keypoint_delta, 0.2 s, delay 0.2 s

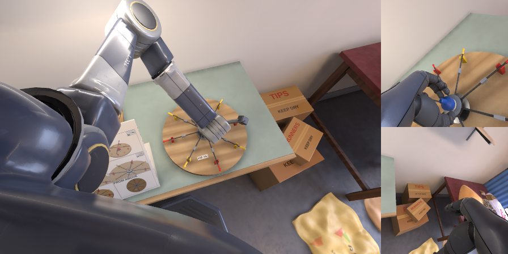R 502 253 64, 0 100 0, 43 0 91, 96, tips 15 -12 123, 21 106 124, 4 106 125, -13 107 122, -28 104 102. L 59 650 346, 0 100 0, 19 0 -98, 34, tips 15 -23 124, 24 -71 125, 6 -71 125, -10 -41 62, -21 -40 58. Base. Head 25 62. Camera 1505, 0 88 47, 100 0 0

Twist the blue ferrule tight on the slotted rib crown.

R500500500501501500501500500t500500500 L501499501532501527469501474t500500500i500500500m500500500r500500503l500500502 E499500
